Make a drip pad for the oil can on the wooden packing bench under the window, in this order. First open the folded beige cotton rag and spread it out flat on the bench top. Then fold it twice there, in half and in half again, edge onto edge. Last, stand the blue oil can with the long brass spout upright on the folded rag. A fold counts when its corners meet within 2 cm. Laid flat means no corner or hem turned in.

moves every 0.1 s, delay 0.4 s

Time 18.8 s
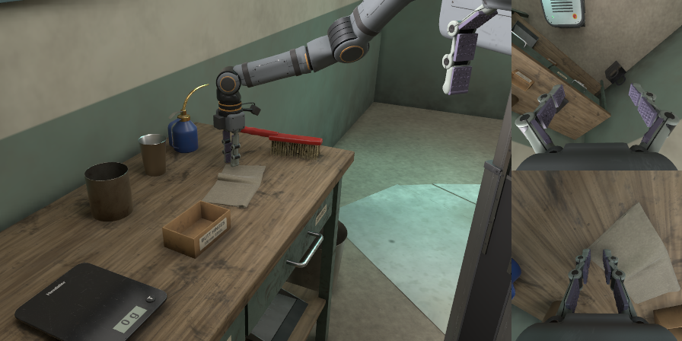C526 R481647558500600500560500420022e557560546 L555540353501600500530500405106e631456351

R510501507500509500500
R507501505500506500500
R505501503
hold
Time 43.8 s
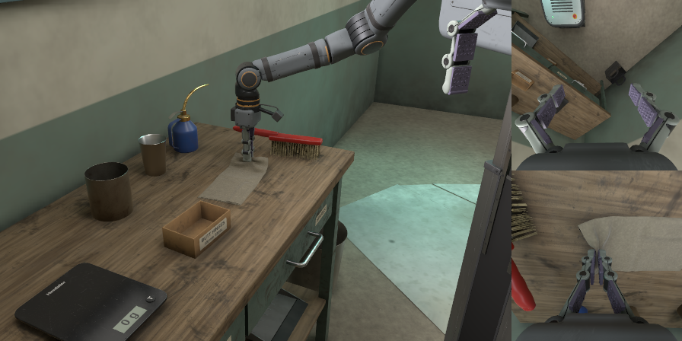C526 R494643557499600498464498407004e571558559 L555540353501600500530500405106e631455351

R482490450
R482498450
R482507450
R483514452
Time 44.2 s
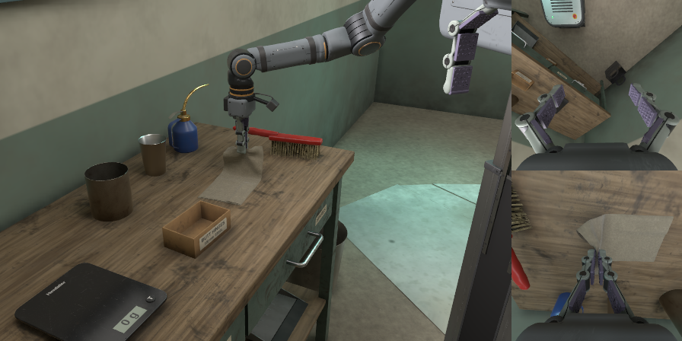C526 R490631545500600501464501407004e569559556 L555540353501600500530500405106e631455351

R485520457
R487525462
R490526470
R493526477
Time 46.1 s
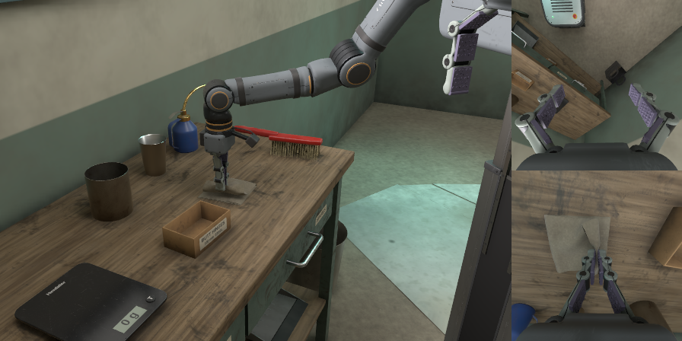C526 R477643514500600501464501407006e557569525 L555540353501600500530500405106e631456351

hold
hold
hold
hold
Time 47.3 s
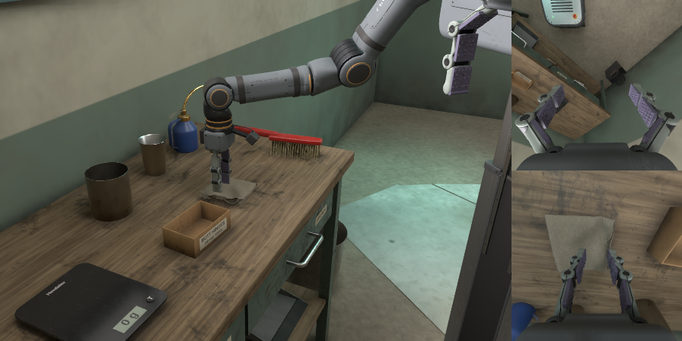C526 R477641514500600500464500407038e557569525 L555540353501600500530500405106e631456351

hold
hold
hold
hold
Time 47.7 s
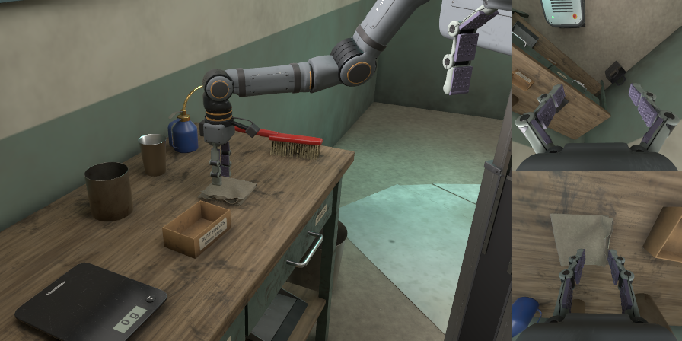C526 R478636514500600500464500407041e557569527 L555540353501600500530500405106e631456351

R500500500500506500509
R500501500500513500531
R500503499500525500500
R501504499500536501536
R501506498500546501500
R501506498500552501500
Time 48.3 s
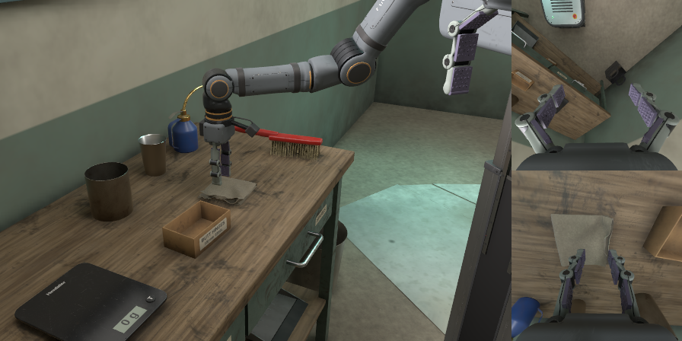C526 R477636514500600500462500408041e557569527 L555540353501600500530500405106e631456351

R501507498500555500500
R500507498500556500500
R500507498500556500500
R500508498500556500500
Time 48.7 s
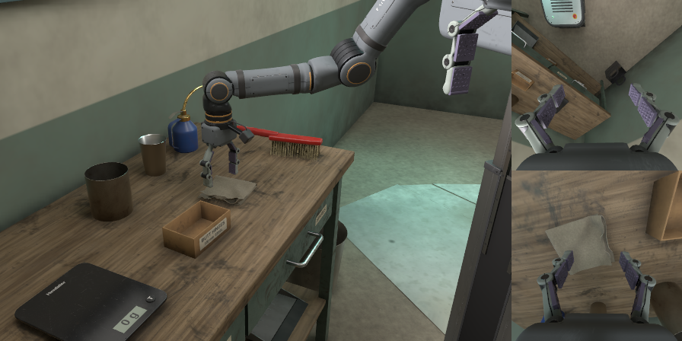C526 R477638513500600500431500427080e557569526 L555540353501600500530500405106e631456351

R500508498500554501500
R500509498500551501500
R500512498500542501500
R500514497500532500500
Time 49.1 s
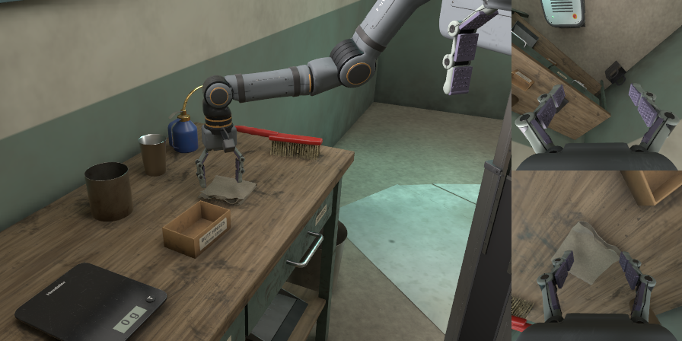C526 R477640513500600500403500477080e557569525 L555540353501600500530500405106e632456351

R500517496500519500500
R499517495500510500500
R499515496
R500512497
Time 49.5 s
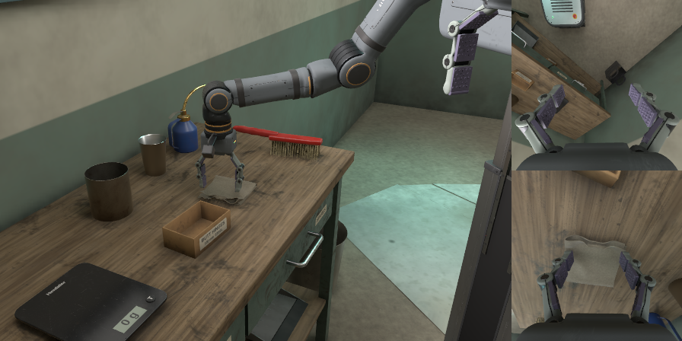C526 R477644512500600500404500528080e556569523 L555540353501600500530500405106e632456351

R500507499
R500504499
R501502500
hold
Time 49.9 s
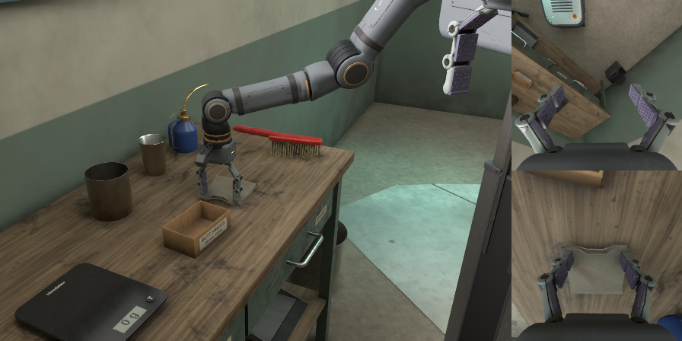C526 R476649511500600500408500540080e554569520 L555540353501600500530500405106e632456351

hold
R501499500
R501494500500500500497
R501487500500500500496
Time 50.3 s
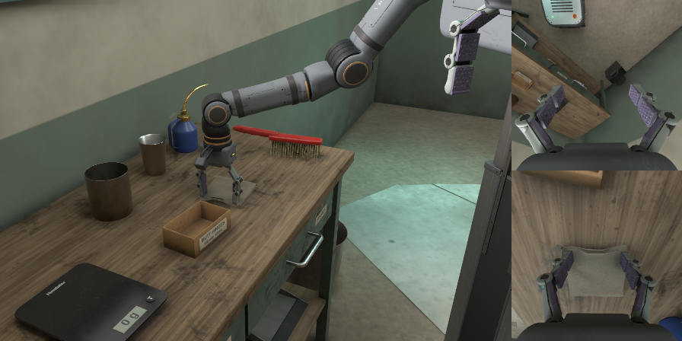C526 R476650510500600501408499540081e553569520 L555540353500600500530500405106e632456351

R501479500500500500509
R502473501500500500490
R502471501500500500505
R502476501500500500503
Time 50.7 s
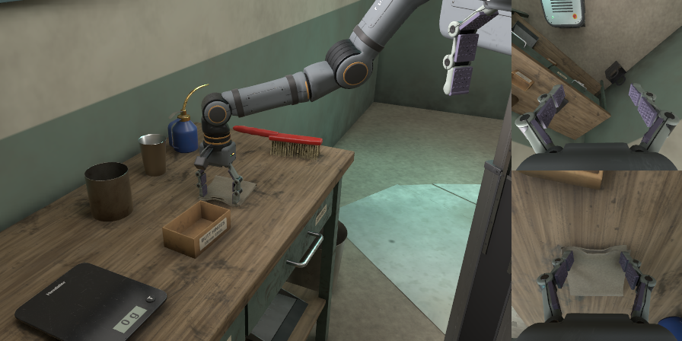C526 R476649510500600501408500540080e553569520 L555540353501600500530500405106e631456351

R501481501
R501489500
R501494500
hold
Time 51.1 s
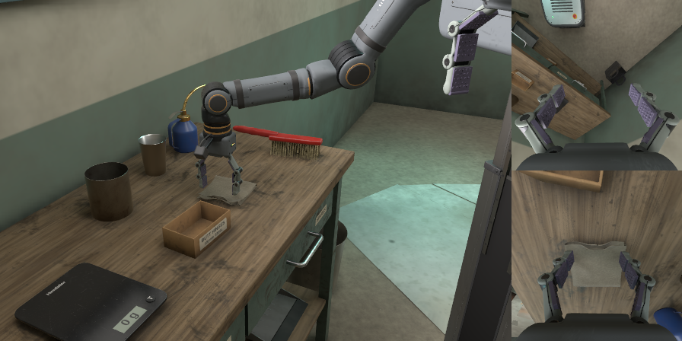C526 R476642510499600501408499540080e556569522 L555540353501600500530500405106e632456351

hold
hold
hold
hold
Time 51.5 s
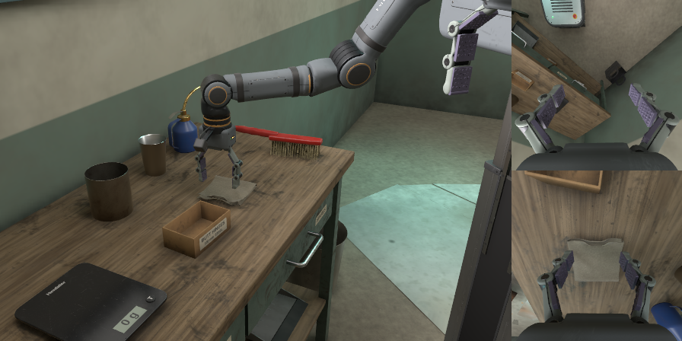C526 R476639510500600501408499540080e556570523 L555540353501600500530500405106e631456351

R499501509499502502509
R498504519499505504523
R495508538498510509500
R493511554497515513524
R491510569496520517500
R490506578495523520500
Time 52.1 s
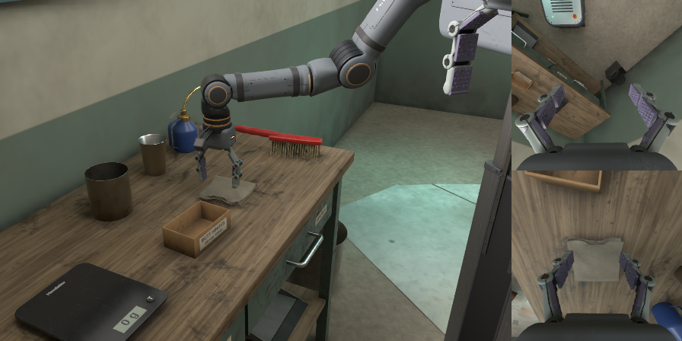C526 R476639511499600500409499540080e556570523 L555540353501600500530500405106e632456351

R489498583493526522500
R488489583491527523500
R487479581489527524500
R486469578487527524500
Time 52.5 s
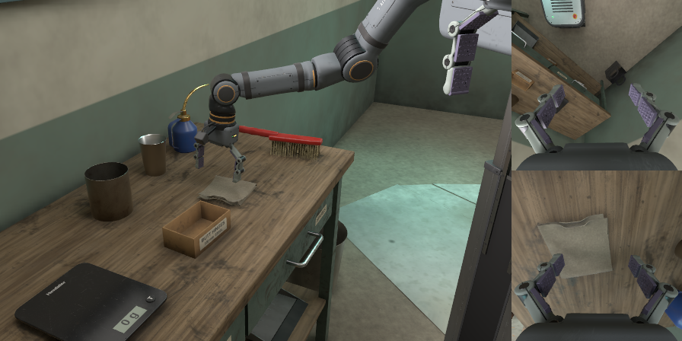C526 R474642526486599499417489554106e560569533 L555540353501600500530500405106e632456351

R484458573485526525500
R482449568484526525500
R479441560482525525500
R477436553481524525500
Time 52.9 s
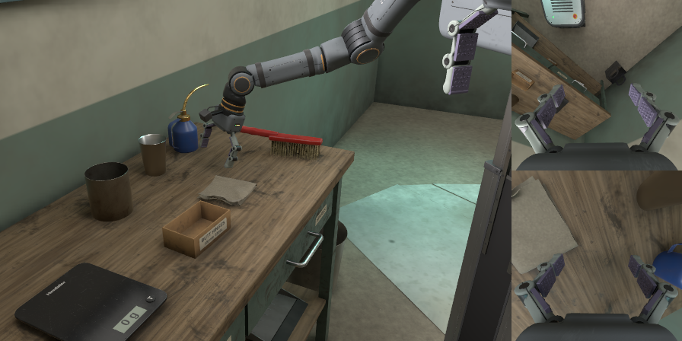C526 R470640551463593497439478576106e568562552 L555540353501600500530500405106e632456351

R476432544479522524500
R476433535480520522500
R479443526483516518500
R483456517487512514500
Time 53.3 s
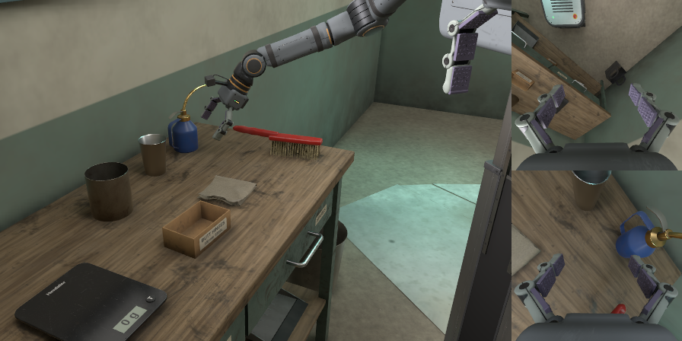C526 R465625572440580496467481593106e573549568 L555540353501600500530500405106e631456351

R490472510492508509500
hold
hold
hold
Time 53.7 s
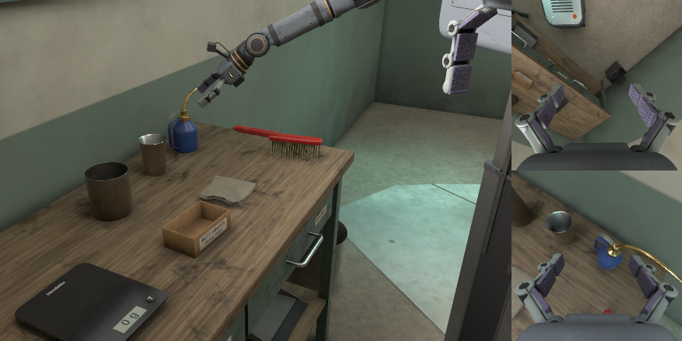C526 R458606582423564495490496599106e573532577 L555540353501600500530500405106e631456351

hold
hold
hold
hold
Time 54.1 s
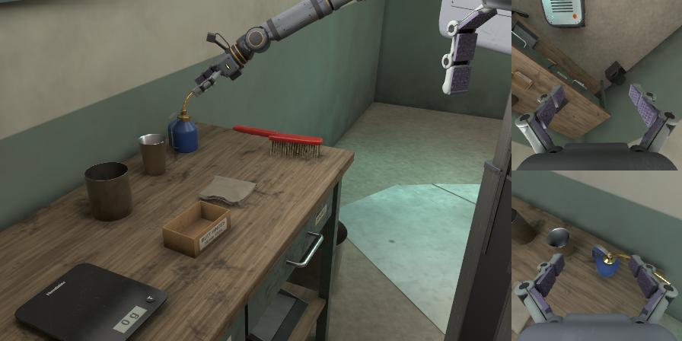C526 R455602584419559496495500600106e572527579 L555540353501600500530500405106e631455351

R502498499
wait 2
R502498500500499500500
hold
R502498500
hold
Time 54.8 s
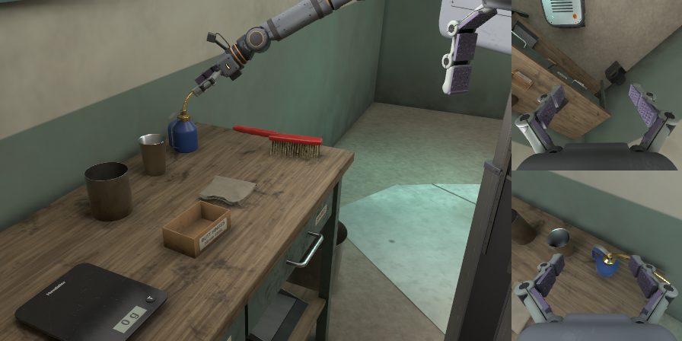C526 R455602584419559496495500600106e572527579 L555540353501600500530500405106e631456351

R502499500
R502502500e500505500 L502503499e499503501
R502509500e500511500 L502510499e499509501
R502517500e500520500 L502519499e499518501
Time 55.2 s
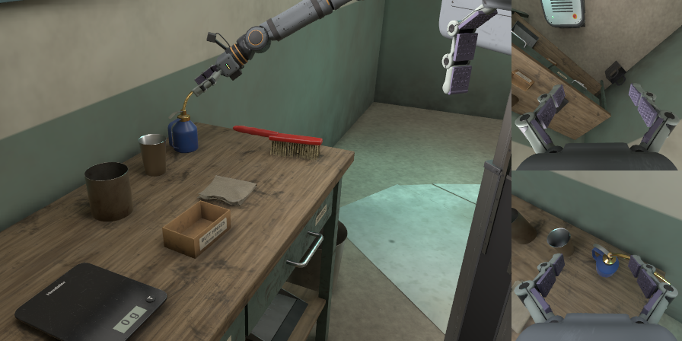C526 R456601584420559495494500600106e572527579 L555540353501600500530500405106e631456351

R502526500e501531498 L502528500e498525499
R501531500e502538497 L501532500e498529498
R501533500e502539497 L501533500e498530498
R502531499e501536498 L501531499e498530500
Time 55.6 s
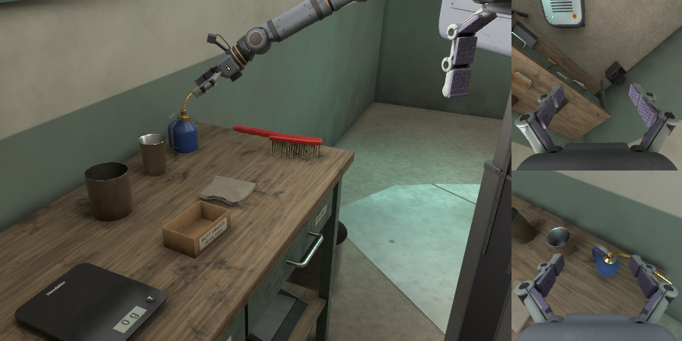C526 R456603584420559495494500600106e572528579 L555541353501600500530500405106e631456351

R502529499e501532499 L502530499e499529500
R502527500e500530500 L502529499e499528500
R502527500e500530500 L502528499e499528501
R501527500e500530500 L502528499e499528501
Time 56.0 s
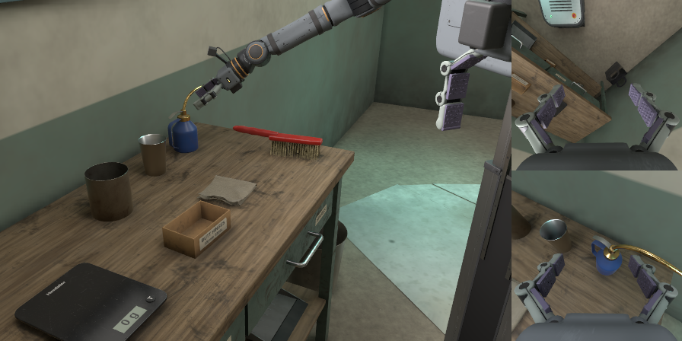C526 R456613584420559495495500600106e572538578 L555551353501600500530500405106e631465350

R501528500e500531500 L502529499e499529501
R501528500e500531500 L502529499e499529501
R502526500e500527501 L502527500e499528502
R502521500e498519503 L502522500e500525504
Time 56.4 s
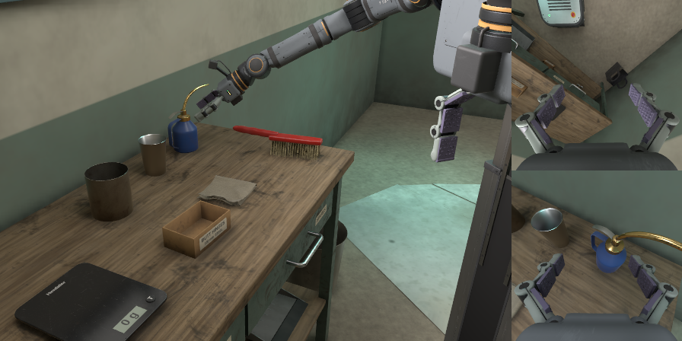C526 R456622584419559495494500600106e572547578 L555560353501600500530500405106e631474350

R502513500e498511503 L502514500e500518505
hold
hold
hold
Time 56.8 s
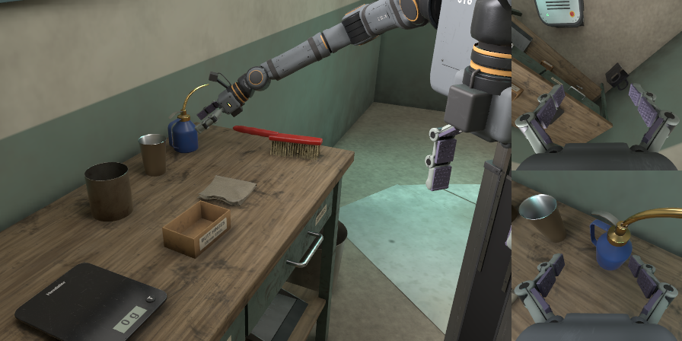C526 R456630584419559495495500600106e572556578 L555569353501600500530500405106e631483350

hold
R500500504
R499501509
R496503518500501501500 L501500499
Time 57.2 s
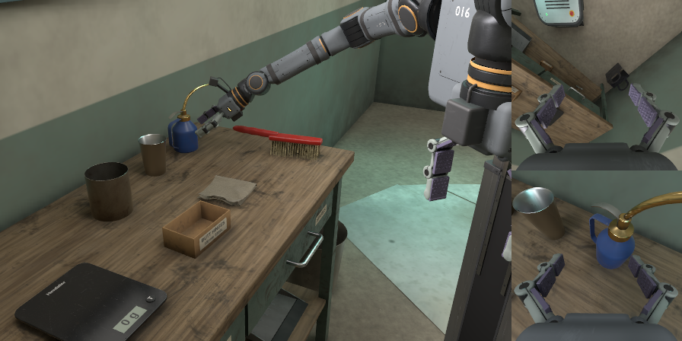C526 R456633584419559495494500600106e572558579 L555571353501600500530500405106e631487351

R493505524
R488508526
R484512522
R479516514
R477518506
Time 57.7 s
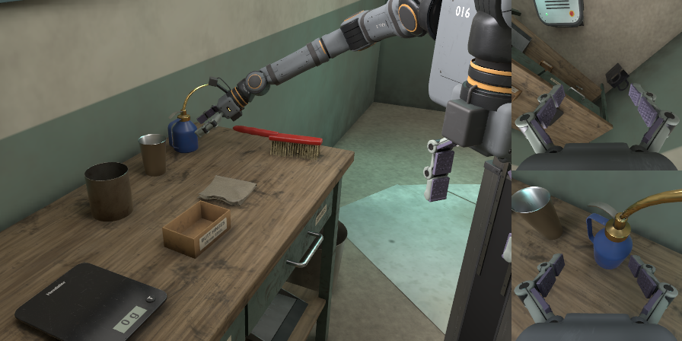C526 R455633586419559495495500600106e572561578 L555571353501600500530500405106e631487351

R477518500
R479516497
R484512497
R490508497
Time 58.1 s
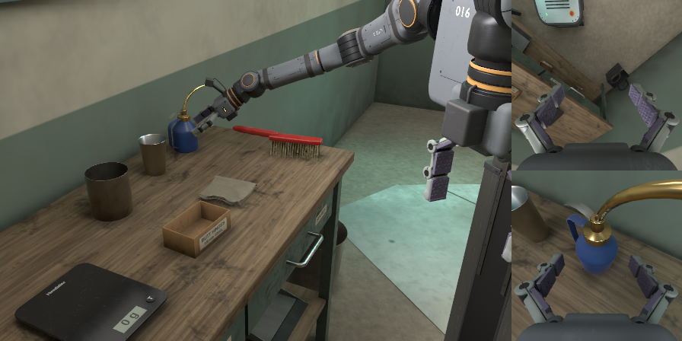C526 R450636594419558496495500600106e568572571 L555571353501600500530500405106e631487351

R495504498
hold
hold
R501498499501500500460
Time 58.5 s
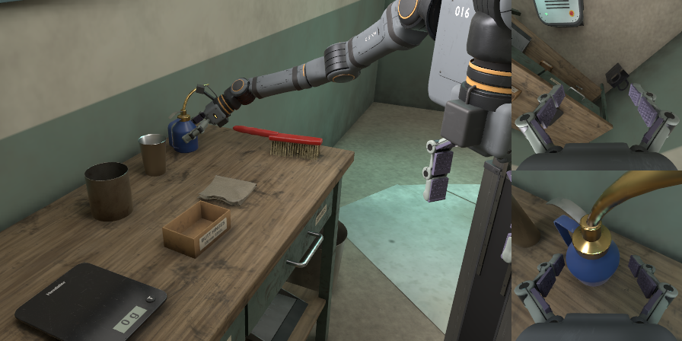C526 R444642594419558496495501600106e557578561 L554571353501600500530500405106e631487351

R501498499501500500460
R501498499500500500460
hold
R501498500500500500460
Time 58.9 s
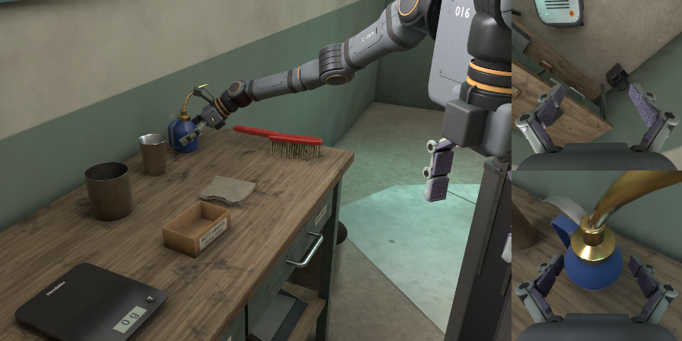C526 R442643594419559496495500600106e554579559 L555571353501600500530500405106e631487351

R501498500500500500460
R501499501500500500460
R501499501500500500490
R501499500500500500490
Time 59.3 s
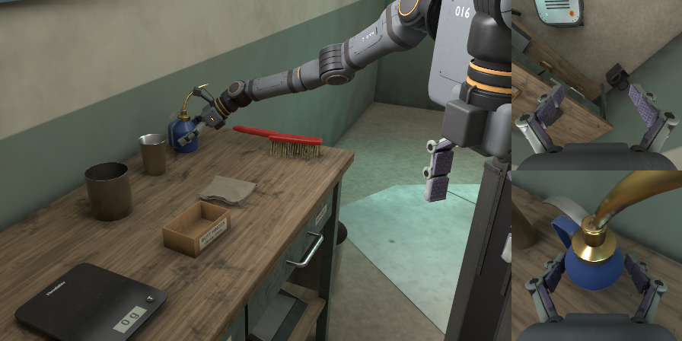C526 R442643594419559496495500600095e554579559 L555571353501600500530500405106e631487351

R501499500500500500490
hold
hold
hold
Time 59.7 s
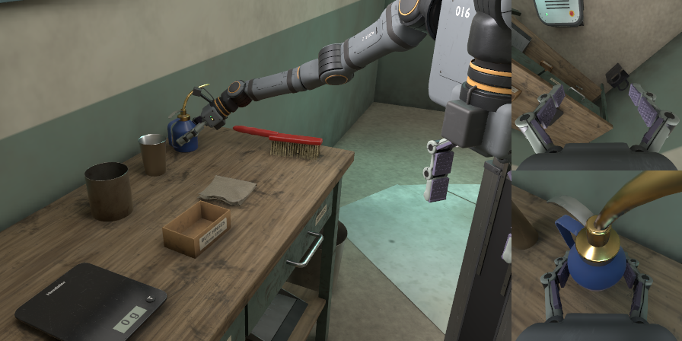C526 R442643594419559496495500600075e553578559 L555571353501600500530500405106e631487351

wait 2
R502495500
R502490500
R502482500501500500500
R501475498502499501500
R502474496505497501500
R503475493509495501500
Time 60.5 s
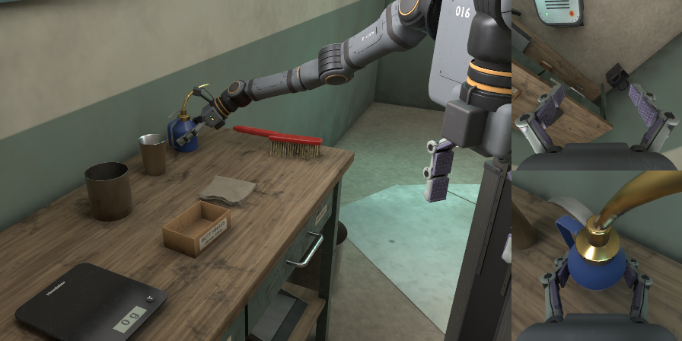C526 R442643594419559496495500600075e553578559 L554571353501600500530500405106e631487351

R503482490513491501500
R503488489517488501500 L502500499
R503493488520486501500
R503494488521486501500
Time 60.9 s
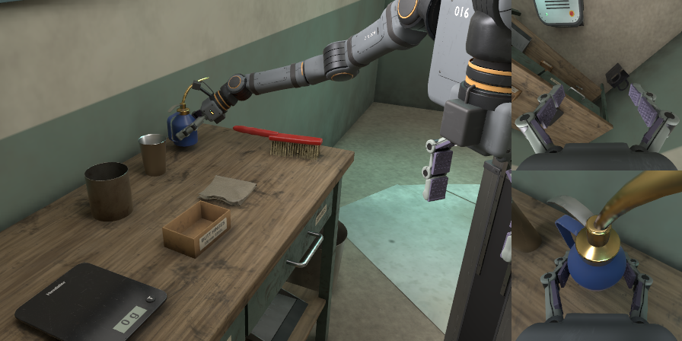C526 R442637594419559497494498600075e557577563 L554571353501600500530500405106e631487351

R503495487522486501500
R504495487522485501500
R504496487522485500500
R504495487522485500500
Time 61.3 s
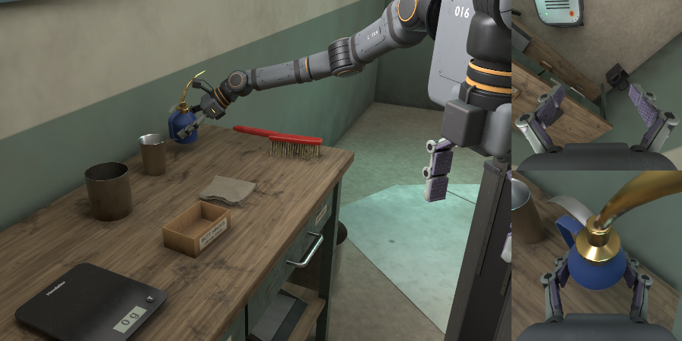C526 R442634591419559497483480596075e561576566 L554571353501600500530500405106e631487351

R504495487522485500500
R505495487521485500500
R505496487521485500500
R505496487521485500500
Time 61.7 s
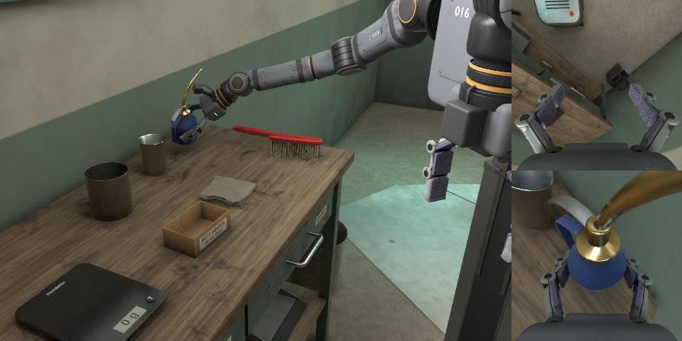C526 R443634587419559499469459586075e564575568 L555571353501600500530500405106e631487351

R505496487522485500500
R505495487522485500500
R506495487522485500500
R506495487522486500500
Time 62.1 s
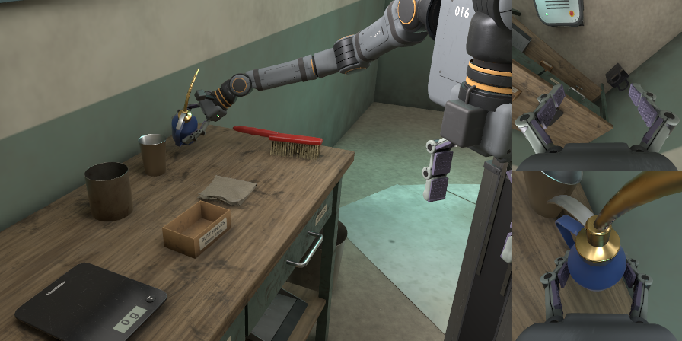C526 R444633584420560500456441568075e566574569 L554571353501600500530500405106e631487351

R506495487522486500500
R506495487522485500500
R506495487521485500500
R507496487521485499500
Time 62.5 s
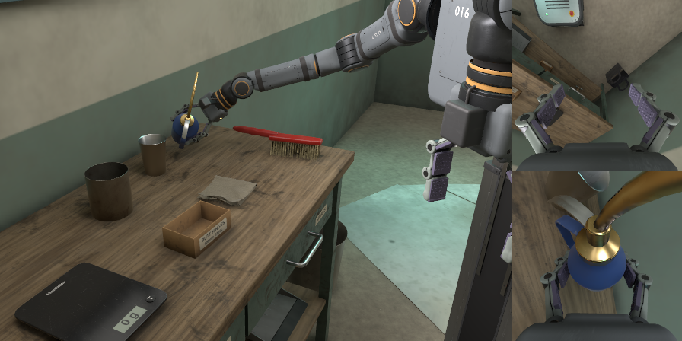C526 R445633580420560501447428546075e567573570 L554571353501600500530500405106e631487351

R507495487521485499500
R507495487522485499500
R507495487522485499500
R507496487522485499500
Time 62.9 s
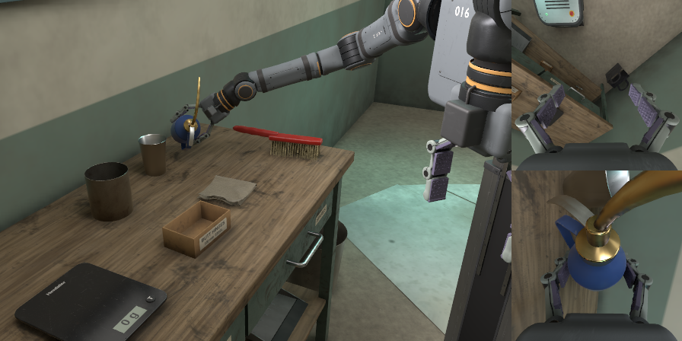C526 R446632576420559502442421520075e569572572 L555571353501600500530500405106e631487351

R507496486522485500500
R507495487522485499500
R507495487522485499500
R507495487522485499500
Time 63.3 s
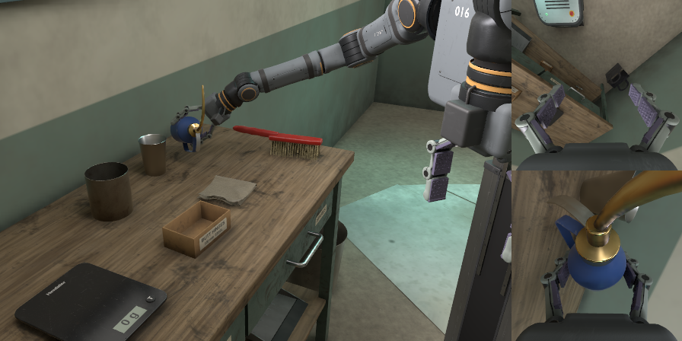C526 R448631573420560504440420492075e570571573 L555571353501600500530500405106e631487351

R508496487521486499500
R508496487521486499500
R508496487521486498500
R508495487522485498500
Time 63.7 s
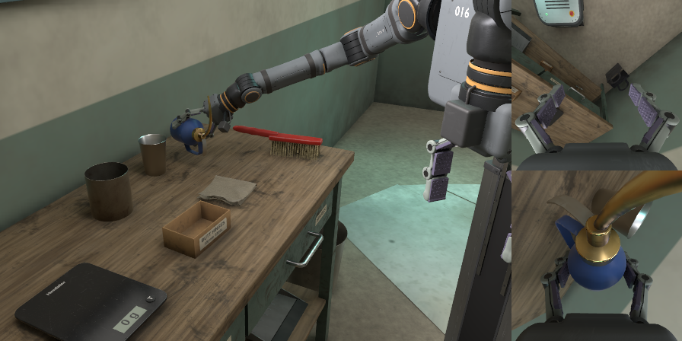C526 R449631569420560505442425468075e571570574 L555571353501600500530500405106e631487351

R508496487522485498500
R508496488522485498500
R508496487522485499500
R508496488522485498500
